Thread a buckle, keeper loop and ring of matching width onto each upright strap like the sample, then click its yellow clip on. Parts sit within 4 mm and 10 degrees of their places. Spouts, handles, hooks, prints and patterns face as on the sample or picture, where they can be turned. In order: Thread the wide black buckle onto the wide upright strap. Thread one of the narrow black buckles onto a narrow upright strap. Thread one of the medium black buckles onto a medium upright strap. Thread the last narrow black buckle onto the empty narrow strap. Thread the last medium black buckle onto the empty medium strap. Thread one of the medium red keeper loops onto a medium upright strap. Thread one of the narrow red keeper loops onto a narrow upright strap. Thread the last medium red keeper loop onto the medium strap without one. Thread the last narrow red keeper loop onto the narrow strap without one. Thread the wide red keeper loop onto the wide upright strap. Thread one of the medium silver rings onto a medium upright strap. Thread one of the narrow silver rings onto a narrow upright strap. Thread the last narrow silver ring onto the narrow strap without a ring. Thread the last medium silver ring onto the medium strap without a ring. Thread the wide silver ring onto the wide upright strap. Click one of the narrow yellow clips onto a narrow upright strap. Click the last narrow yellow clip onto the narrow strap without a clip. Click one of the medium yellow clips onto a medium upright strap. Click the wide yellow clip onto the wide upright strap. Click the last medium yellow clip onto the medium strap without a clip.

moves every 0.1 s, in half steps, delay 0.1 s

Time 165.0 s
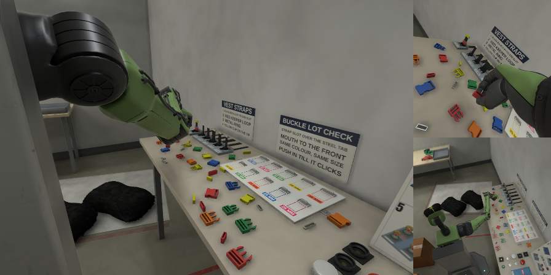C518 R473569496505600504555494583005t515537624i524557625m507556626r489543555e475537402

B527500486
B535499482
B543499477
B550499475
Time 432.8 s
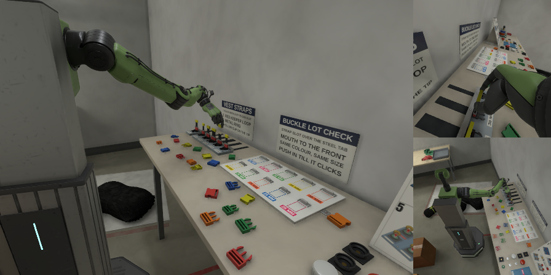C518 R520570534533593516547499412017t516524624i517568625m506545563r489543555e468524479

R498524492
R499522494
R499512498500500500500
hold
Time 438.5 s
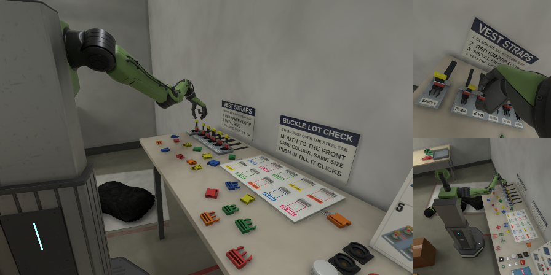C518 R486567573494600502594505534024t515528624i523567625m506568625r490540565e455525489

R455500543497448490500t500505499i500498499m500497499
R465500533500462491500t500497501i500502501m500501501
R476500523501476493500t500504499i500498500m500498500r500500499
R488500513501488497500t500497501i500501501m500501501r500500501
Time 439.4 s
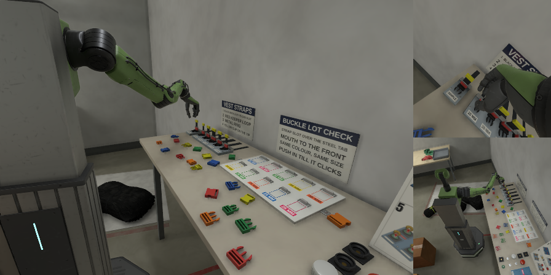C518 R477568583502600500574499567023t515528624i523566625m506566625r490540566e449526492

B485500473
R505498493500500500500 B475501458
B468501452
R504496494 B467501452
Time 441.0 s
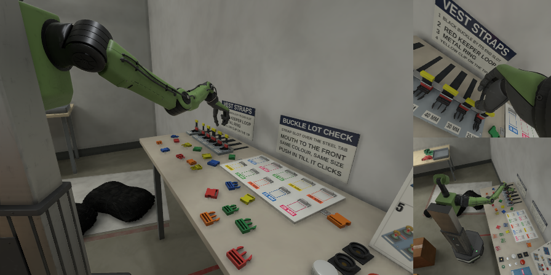C518 R521568534501600499588499547023t515528624i523566625m506566625r490540566e472526453

hold
R500516500
R498532501501500502500
R498540501
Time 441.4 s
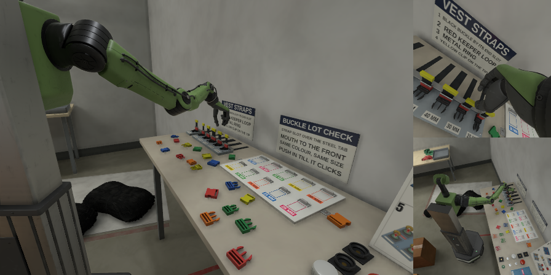C518 R522569534501600499588499547023t515528624i523566625m506566625r490540566e472526453

R498540501501498502500
R500536500
R500528500501500502500
R500516500
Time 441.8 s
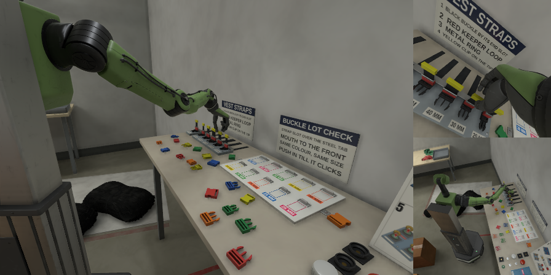C518 R521578534500600500588500548023t515528624i523566625m506566625r490540566e471527453

hold
hold
Rt500505500i500497500m500496500
Ri500496500m500495500
Rt500505500i500496500m500495500
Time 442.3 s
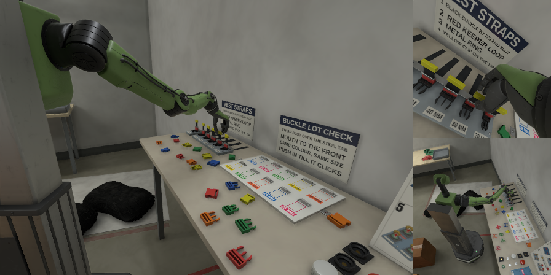C518 R521580534499600500588501548022t515528624i523566625m506565625r490540566e470527454

Rt500505500i500496500m500495500
Rt500504500i500496500m500495500
Rt500504500i500496500m500495500
Rt500501500i500496500m500495500
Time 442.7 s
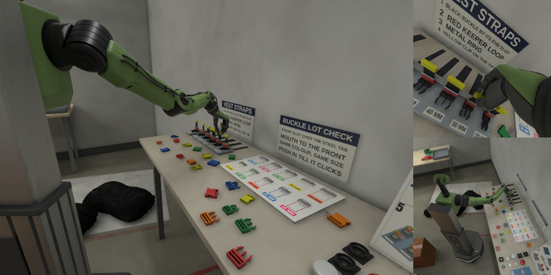C518 R521580534499600500588501548010t515535625i523561625m506559625r490540566e470527454

Rt499500500i500496500m500497500
Ri500495500m500500499
Ri500495500
Rt500506498i500499499m500496498
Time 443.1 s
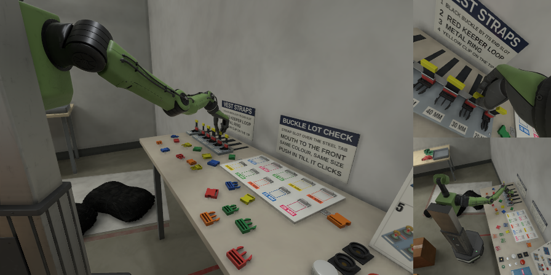C518 R521580534499600500588501548007t515534625i524556626m506556626r490540566e470527454

Rt501515495i499495497m499492497r500500497
Rt502522492i498492496m499489496
Rt502522491i498490496m499489495r500500497
Rr500500497
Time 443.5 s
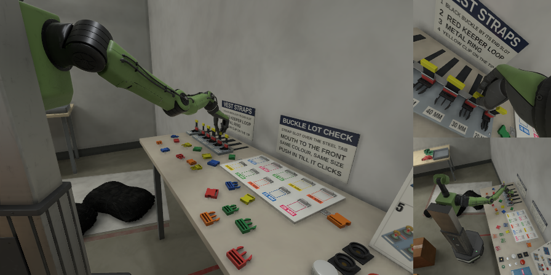C518 R521580534499600500588501547004t515536624i524556625m506555625r490540564e470527454

Rr500500497
Rt502521492m499489495r500500497
Rr500500497
hold
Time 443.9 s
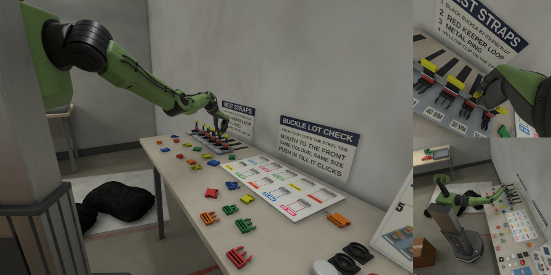C518 R521580534499600500588501548003t515537624i524555625m506555625r490540560e470527454

Rt503524490i497489495m500487493r500501497
R500506500502500499500t504528487i497487494m500485492
R498514501502498499500r500501498
R498520501502498499500t504529487r500501499
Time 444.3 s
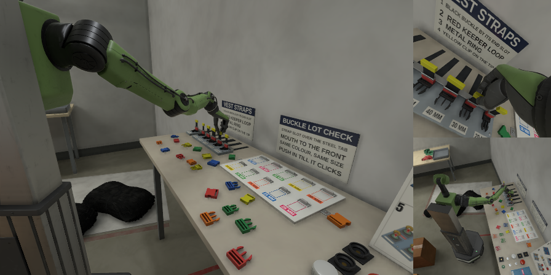C518 R521580534500600501588500548003t516537624i524555624m508554625r490541557e470527453

R497526504502498499500r500501499
hold
R498526501
hold
hold
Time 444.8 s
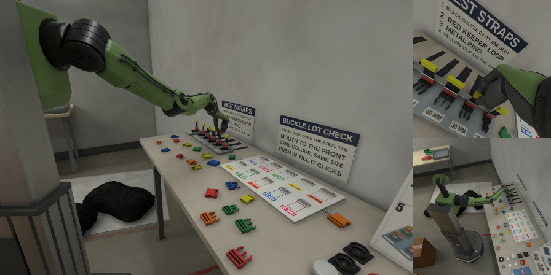C518 R522580534501600503587498549003t516536624i524554624m509554624r490542556e470528453

hold
R498516501t503527488i497490496m496488495r500501499
R496508502t502526489m496489495
R496502502t502525490i497491497
R498496501499500498500t503523490
R498494501t504523491i498490496
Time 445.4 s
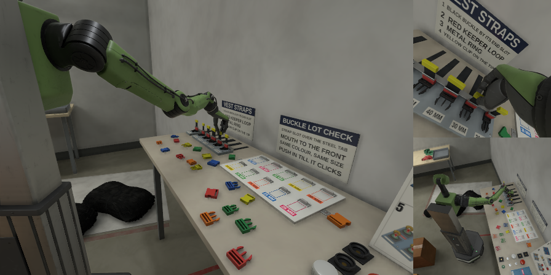C518 R521580534501600502587499549003t514537624i523555625m505554625r490543555e470528453

Rt503522491
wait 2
R498498501500500500500t501511496i499495498m501494497
Rt500501500i499500500m500499500
Rt500499500i500502500m500502500
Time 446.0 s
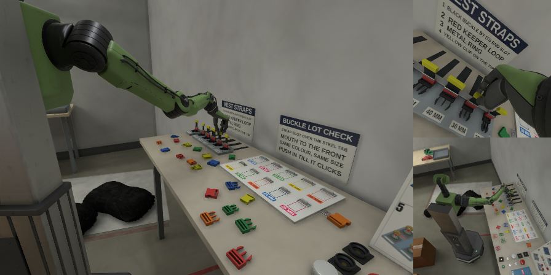C518 R521580534501600502587498549004t514536624i523555625m505554625r490543555e470529452

R498496501t500498500i500503500m499503500
R498484501t500497500i500504500m499504500
R500470500499500498500t501494500i500506500m500507500r500499503
R501460497t501495500m501506500r500499505
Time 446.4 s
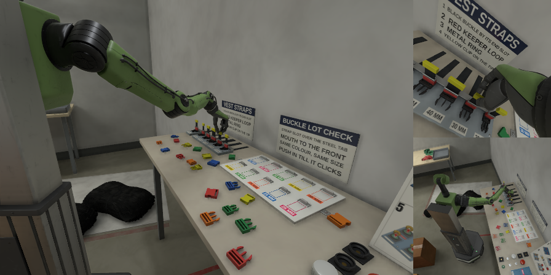C518 R521578534501600502587498549009t514533624i523558625m504558625r490543555e471528452

R498454496499502498500t501497500i501504500r500499506
R491448496499502498500m501502500r500499505
R482446491497502499500m501501500r500499505
R464450482496502497500t500501500r500499504
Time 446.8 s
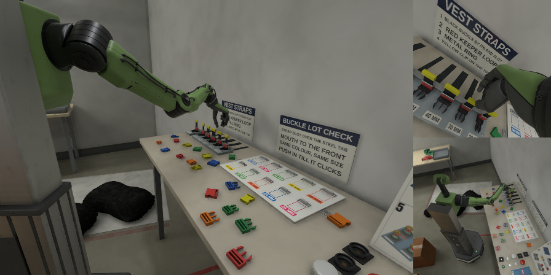C518 R520568534503600501588497548020t515529625i524563625m505564625r490542561e472528451

R448460473r500499503
R435472466499500498500
R433484465
R445494472500500500500
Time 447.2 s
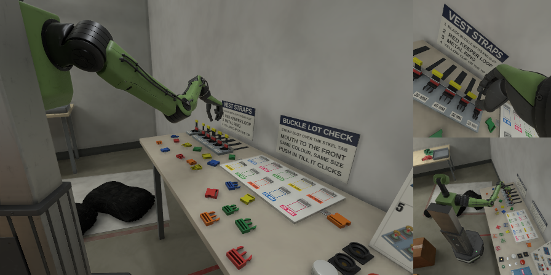C518 R510559528505600500588495547019t515530625i524564625m506564625r490540565e473533446

R461498482
R480500492
R493502499
hold
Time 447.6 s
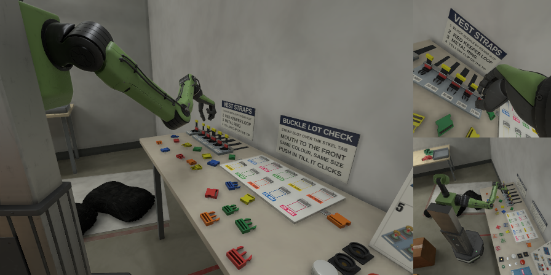C518 R502558523505600500588495547019t515530625i524564625m506564625r490540566e472537442

hold
hold
hold
hold
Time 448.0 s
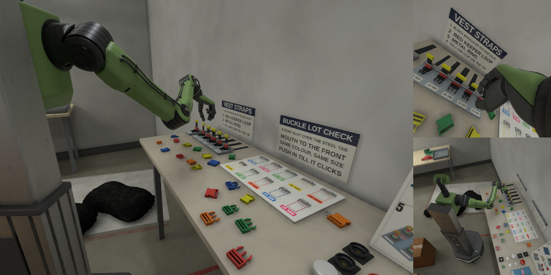C518 R501558523505600500588496547019t515530625i524564625m506564625r490540566e472537442

hold
hold
hold
hold
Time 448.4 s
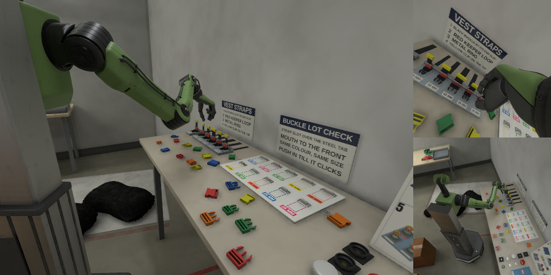C518 R501558523505600500588496547019t515530625i524564625m506564625r490540566e472537442

done
